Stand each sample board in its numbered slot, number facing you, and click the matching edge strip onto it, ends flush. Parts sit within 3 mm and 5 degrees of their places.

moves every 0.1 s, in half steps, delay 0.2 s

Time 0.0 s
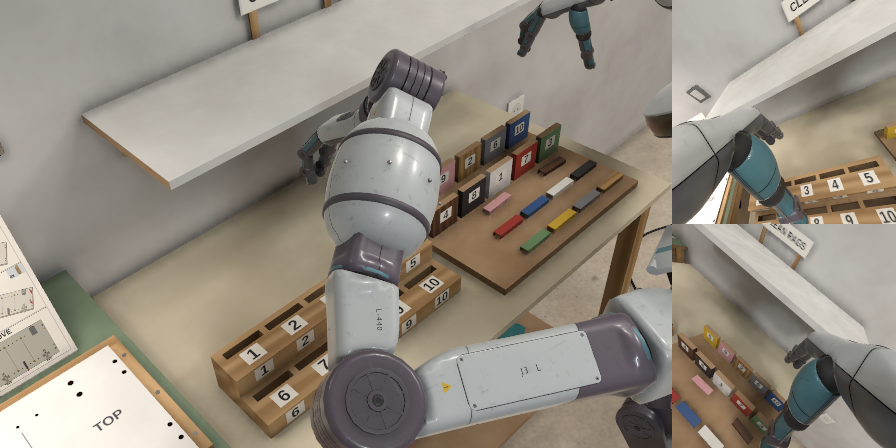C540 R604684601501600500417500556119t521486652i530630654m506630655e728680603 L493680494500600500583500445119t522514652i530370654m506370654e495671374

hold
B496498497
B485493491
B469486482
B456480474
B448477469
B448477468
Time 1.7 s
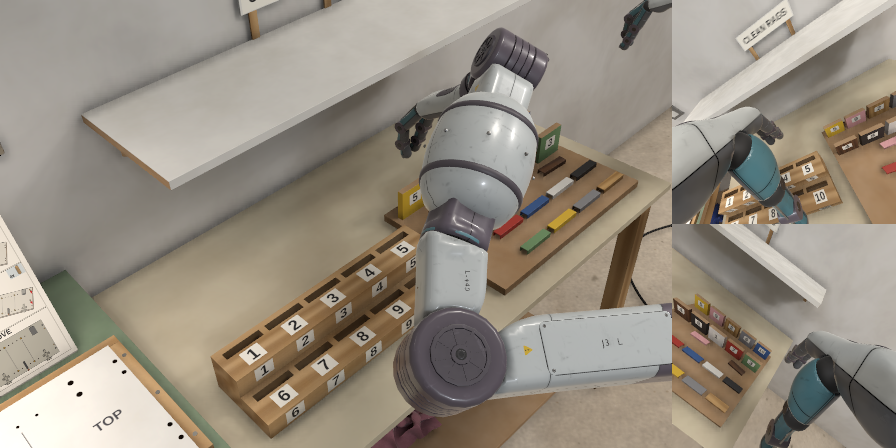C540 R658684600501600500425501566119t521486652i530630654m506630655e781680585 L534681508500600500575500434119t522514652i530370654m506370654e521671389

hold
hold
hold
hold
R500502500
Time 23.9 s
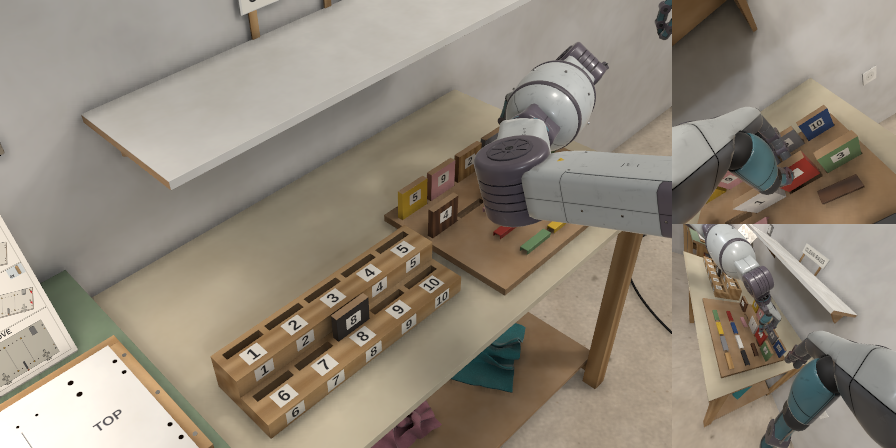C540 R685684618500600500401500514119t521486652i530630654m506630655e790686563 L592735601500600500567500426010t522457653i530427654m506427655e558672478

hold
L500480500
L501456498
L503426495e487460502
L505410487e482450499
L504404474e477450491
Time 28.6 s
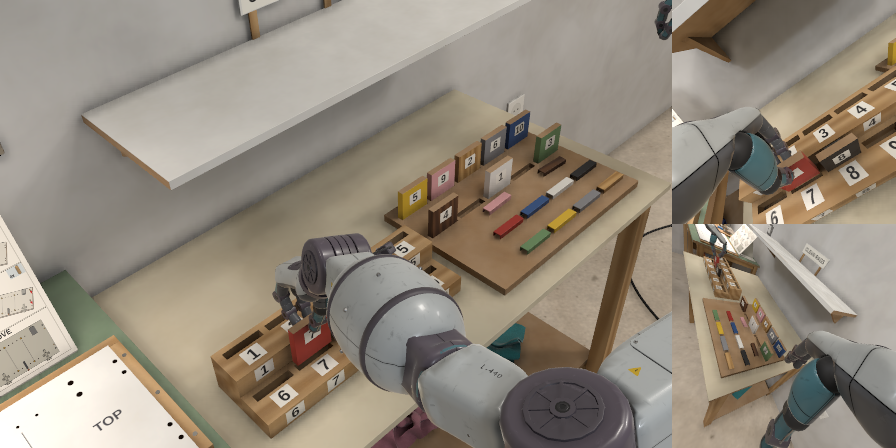C540 R685684618500600500401500514119t521486652i530630654m506630655e790686563 L471730463498600500566501425010t522457653i530427654m506427655e542650345

L500510500
L500508500
L500508500
L500510500
L502510501
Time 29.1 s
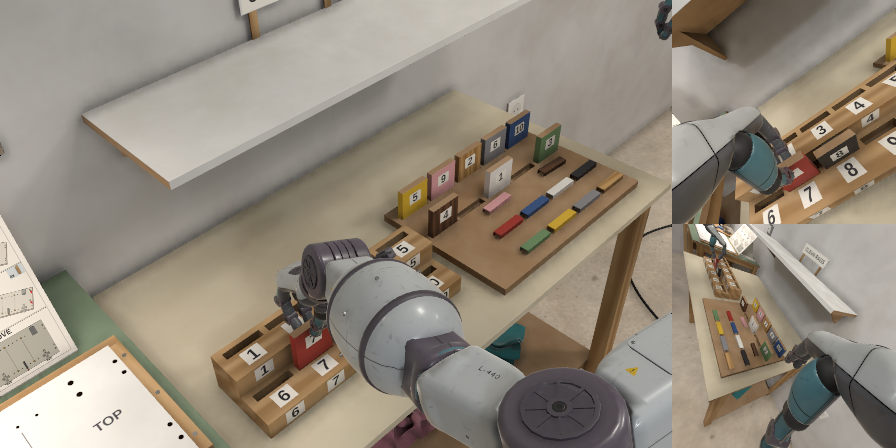C540 R685684618500600500401500514119t521486652i530630654m506630655e790686563 L471733463499600499565500424010t522457653i530427654m506427655e542651346

hold
Le499494502
hold
hold
L500510500
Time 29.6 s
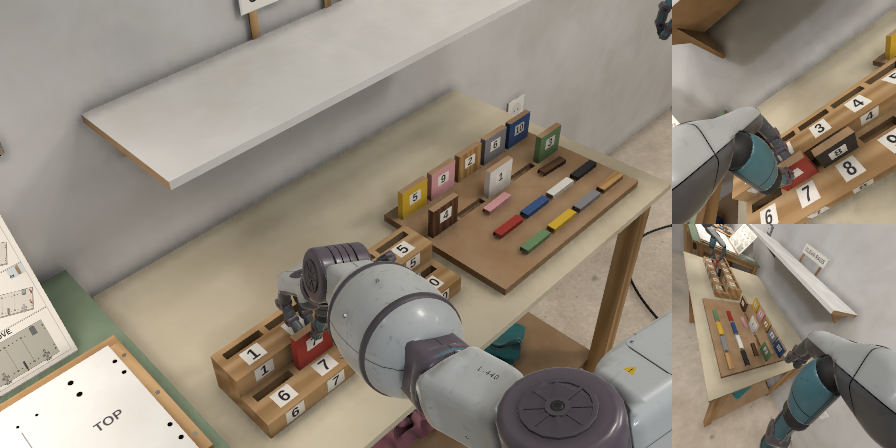C540 R685684618500600500401500514119t521486652i530630654m506630655e790686563 L471734463498600499565501424010t522457653i530427654m506427655e542650346

L500518500
L500520500
L498516499
L498510499
L500508500t500488496i499508497m501505498
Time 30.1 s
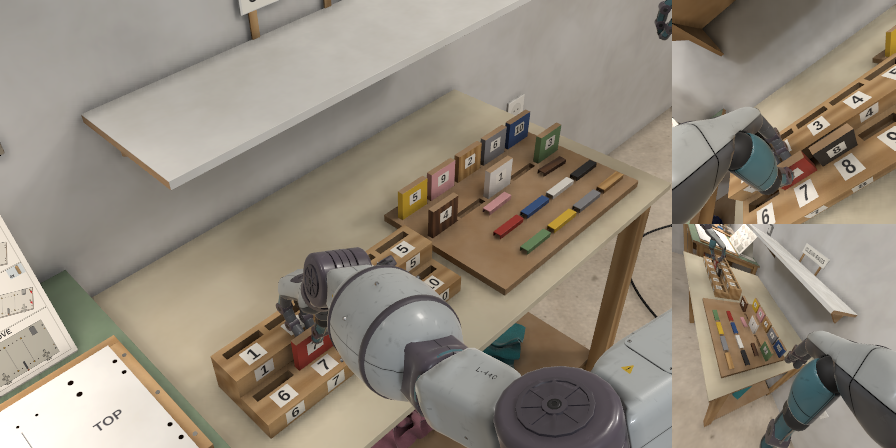C540 R685684618500600500401500514119t521486652i530630654m506630655e791686563 L471738463499600499565500424010t522457653i530427654m506427655e542652347

Lt500496499i500503499m500502499
Lt500501500i500499500m500499500
hold
Li500499500m500499500
Lt500501500i500499500m500499500
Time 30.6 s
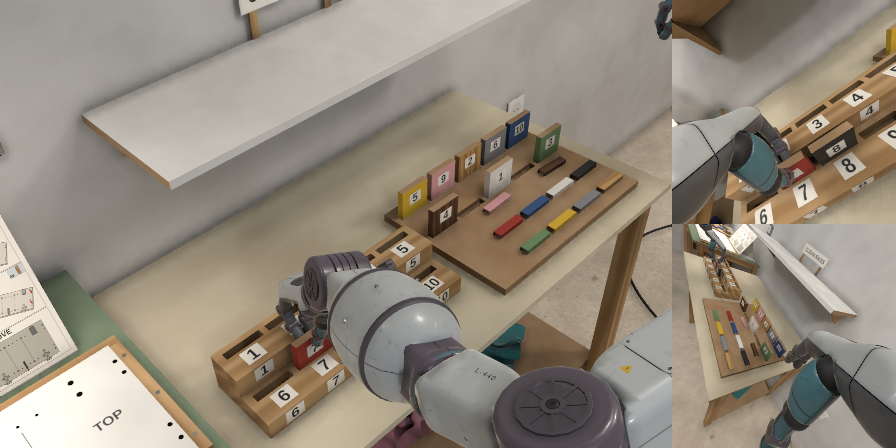C540 R685684618500600500401500514119t521486652i530630654m506630655e791686563 L471739463498600499565500424013t521459654i530425654m506426655e542652347

Lt500503500i500497500m500497500
Lt500504500i500497500m500497500
Lt500502500
hold
Li500498500
L500498500
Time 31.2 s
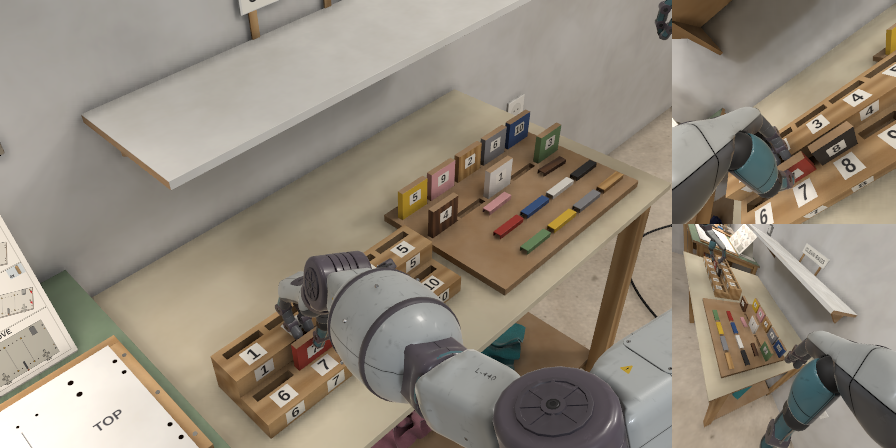C540 R685684618500600500401500514119t521486652i530630654m506630655e791686563 L471739463498600499565500424020t521462654i530423654m506422655e542652347

L500496500
L500482500
L502470501
L504464509i500501501
L513472522
L528480547i500501500
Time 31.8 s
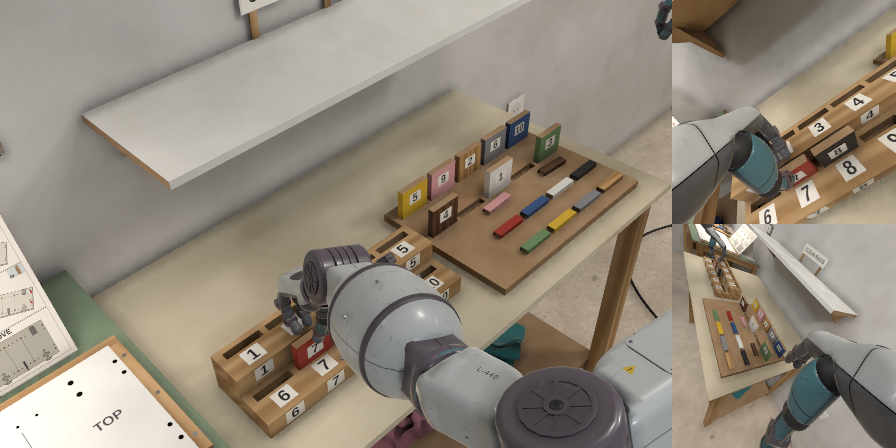C540 R685684618500600500401500514119t521486652i530630654m506630655e790686563 L472734463498600499565501424020t521462654i530421654m506422655e542651346

L542488571t500501500i500499500m500499500e480506537
L554494597t500502500i500498500m500498500e473512554
L565496615e469516568
L571498623
L572498626
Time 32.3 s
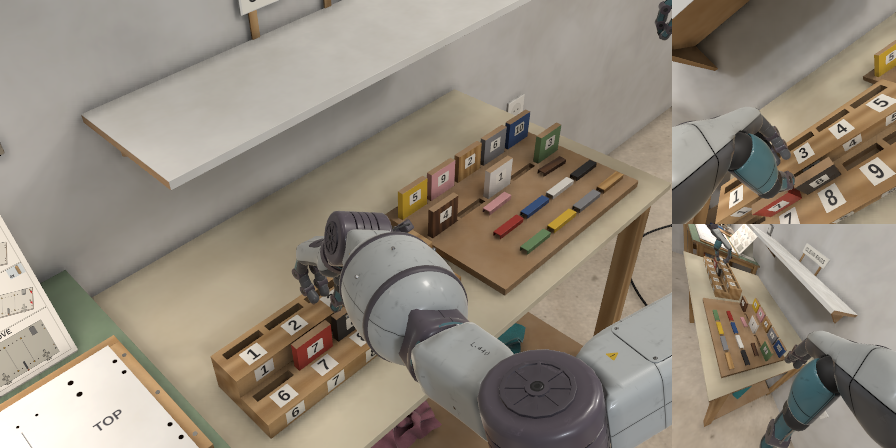C540 R685684618500600500401500514119t521486652i530630654m506630655e790686563 L483731483499600499565500424023t521464654i530420655m506420655e537653356

L574502627500498500500
L572500626e475526601
L572500626e478522608
L572498626500500500500e482522613
L574496627e488524618
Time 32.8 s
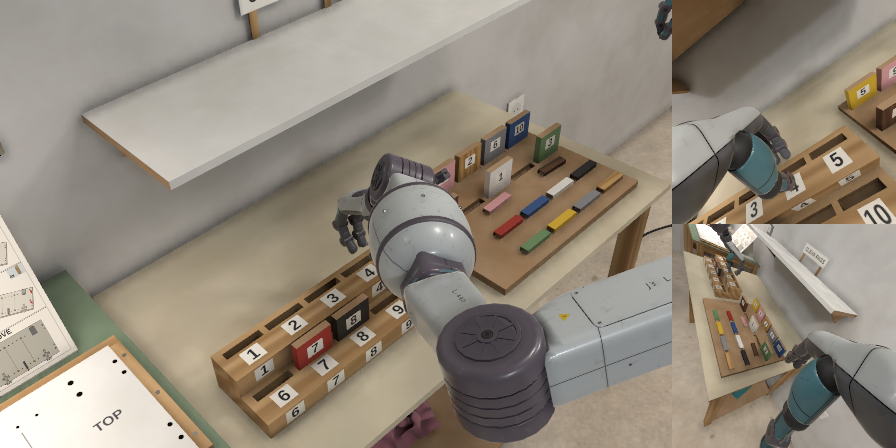C540 R685684618500600500401500514119t521486652i530630654m506630655e790686563 L501730515499600499566500425024t521464654i530420655m506420655e530660381

L574494627501498498500e495524622
L573492629e501518624
L572494626e506516627
L572492626e512512628
L572492626e520510628
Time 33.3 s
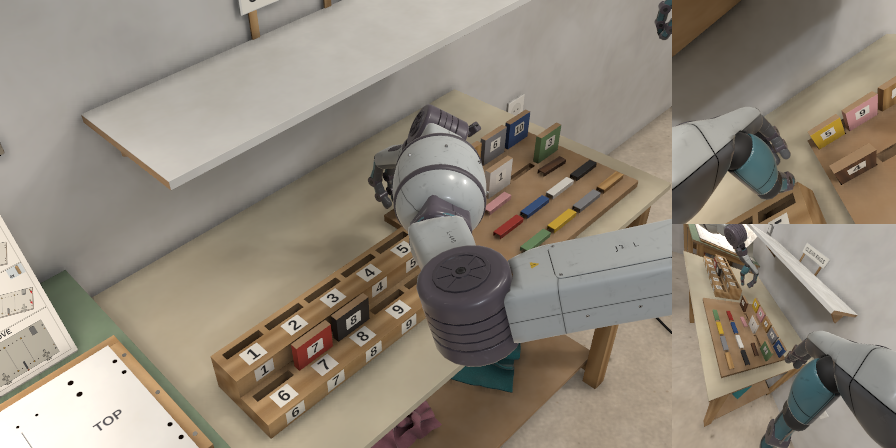C540 R685684618500600500401500514119t521486652i530630654m506630655e791686563 L520729547500600499567499425024t521464654i530420655m506420655e529665412

L572490626e527506627
L570494621e532506623
L562500604e534508608
L550504585e532508587
L533512559e525508559
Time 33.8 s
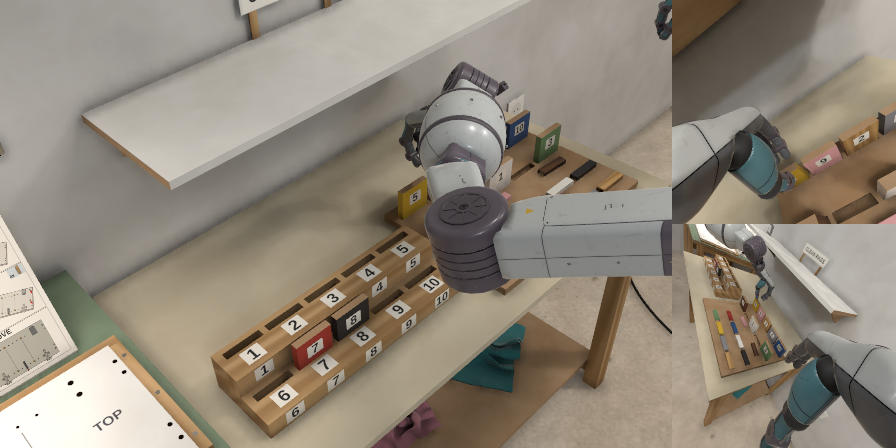C540 R685684618500600500401500514119t521486652i530630654m506630655e791686563 L537728578500600499567499425024t521464654i530420655m506420655e536667444

L519522535
L508528514
L501528505
L500520500
hold
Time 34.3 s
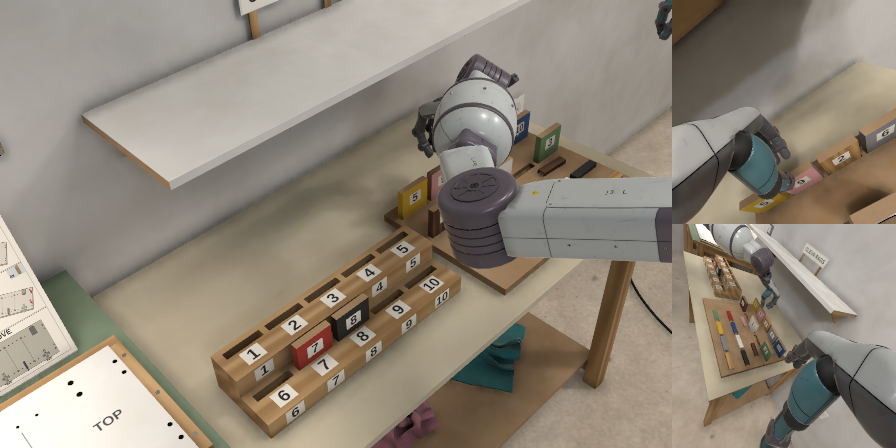C540 R685684618500600500401500514119t521486652i530630654m506630655e790686563 L542732587500600499567499425024t521464654i530420655m506420655e541669453

hold
hold
hold
L500508500
L498516499500498500500
L498526499
